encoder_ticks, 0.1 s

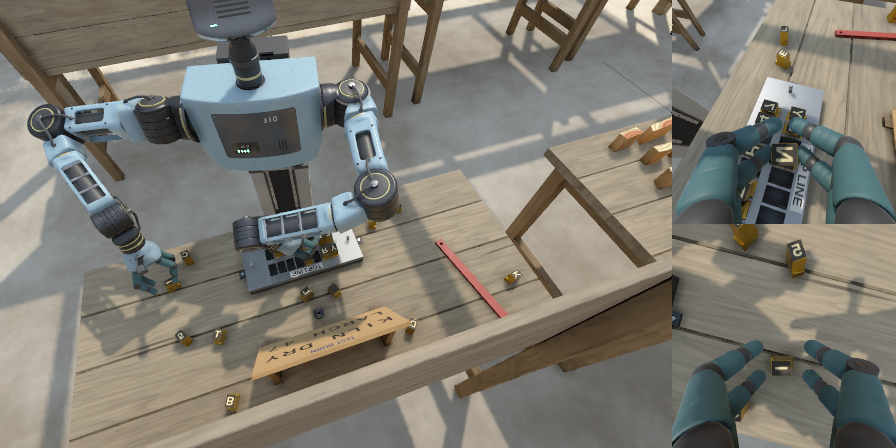R joints 103 104 -125 137 -113 58 -79, 354 -321 941, 30 16 -94, 45 -89 0, 42, tips 19 -29 131, 19 29 131, -19 29 131, -19 -29 131. L joints 85 10 -104 100 -78 114 121, 298 94 980, -30 61 -74, 89 46 1, 6, tips 19 13 128, 19 -10 127, -19 -19 131, -19 20 131. Torso joints 761. Base. Camera 780 124 1791, -54 5 -84, 11 99 -1
3224,3228,624,3610,767,2707,1152,42,19,-29,131,19,29,131,-19,29,131,-19,-29,131,3011,2165,868,3191,1166,3346,3428,6,19,13,128,19,-10,127,-19,-19,131,-19,20,131,761,0,0,2048

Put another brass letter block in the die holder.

3224,3230,634,3614,774,2715,1150,42,19,-29,131,19,29,131,-19,29,131,-19,-29,131,3081,2064,815,3152,1168,3313,3311,6,19,12,128,19,-10,128,-19,-8,126,-19,9,127,757,0,0,2048
